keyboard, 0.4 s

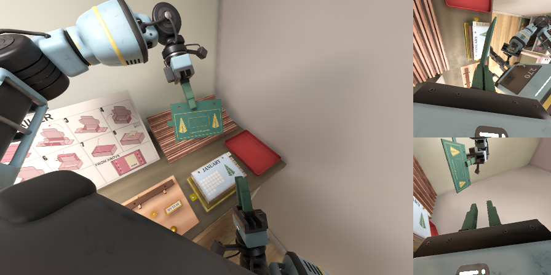R 88 335 157, -12 -58 80, 7 -81 -58, 22. L -44 238 360, 29 83 -47, 28 -54 -79, 2. Base. Head 22 47. Camera 515, 0 73 68, 100 0 0

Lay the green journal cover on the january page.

L> d57 f11 s64 k14 e5 l5 x2
